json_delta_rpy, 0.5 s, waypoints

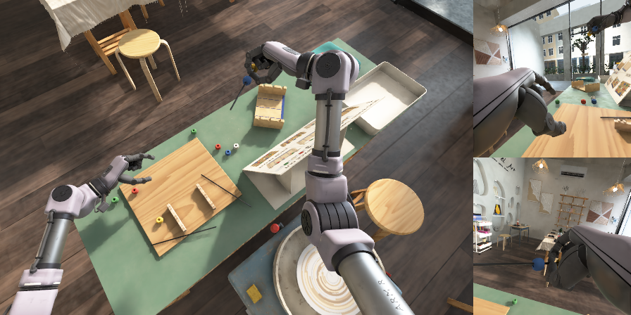R 682 -35 353, 7 66 -75, 75 46 48, 0, tips 15 39 109, 21 51 110, 5 44 68, -12 41 59, -27 39 54. L 519 297 97, 30 -72 -63, -83 14 -55, 39, tips 15 -9 125, 24 -83 126, 5 -43 74, -11 -40 66, -27 -38 59. Base. Head 0 65. Camera 221 0 806, 43 0 -90, 0 -100 0

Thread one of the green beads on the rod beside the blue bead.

{"right": {"position": {"x": 0.0, "y": 0.4, "z": 0.0}, "thumb": {"thumb_x": 1.8, "thumb_y": 4.8, "thumb_z": -2.2}, "index": {"index_x": 0.0, "index_y": -3.2, "index_z": -1.9}, "middle": {"middle_x": 0.0, "middle_y": 0.0, "middle_z": 0.1}, "ring": {"ring_x": -0.1, "ring_y": 0.0, "ring_z": 0.1}, "little": {"little_x": 0.0, "little_y": 0.0, "little_z": 0.1}}, "left": {"position": {"x": -57.9, "y": 88.6, "z": -20.0}, "rotation": {"roll": 9.4, "pitch": 18.8, "yaw": 9.3}, "thumb": {"thumb_x": 0.0, "thumb_y": -0.1, "thumb_z": 0.0}, "index": {"index_x": 0.2, "index_y": -0.2, "index_z": 0.0}, "middle": {"middle_x": 0.0, "middle_y": -0.2, "middle_z": -0.2}, "ring": {"ring_x": -0.3, "ring_y": -0.7, "ring_z": -0.6}, "little": {"little_x": -0.1, "little_y": 0.0, "little_z": 0.1}}, "base": {"forward": 0.0, "left": 0.1, "turn_left": 0.0}}
